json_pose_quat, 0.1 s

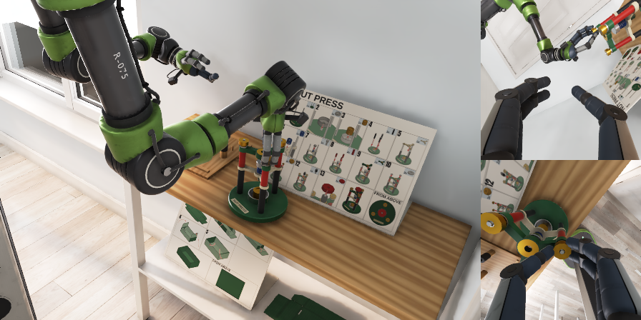R 529 -58 197, -1 -1 -100, -45 -89 1, 17, tips 0 -17 145, 12 16 146, -12 17 146. L 516 236 320, 8 -98 15, 68 -6 -73, 32, tips 0 25 146, 12 -24 147, -12 -24 147. Base. Camera -32 -770 770, 47 69 -55, 85 -52 7
{"right": {"position": [0.529, -0.058, 0.197], "rotation": [0.005, 0.973, -0.233, -0.003], "gripper": 0.017, "thumb": [0.000, -0.017, 0.145], "index": [0.012, 0.016, 0.146], "middle": [-0.012, 0.017, 0.146]}, "left": {"position": [0.516, 0.236, 0.320], "rotation": [0.300, 0.209, 0.616, -0.698], "gripper": 0.032, "thumb": [0.000, 0.025, 0.146], "index": [0.012, -0.024, 0.147], "middle": [-0.012, -0.024, 0.147]}, "base": [0.000, 0.000, 0.000]}

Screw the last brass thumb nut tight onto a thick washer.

{"right": {"position": [0.529, -0.058, 0.198], "rotation": [0.001, 0.884, -0.467, 0.001], "gripper": 0.002, "thumb": [0.000, -0.001, 0.138], "index": [0.012, 0.005, 0.142], "middle": [-0.012, 0.004, 0.142]}, "left": {"position": [0.516, 0.235, 0.320]}}
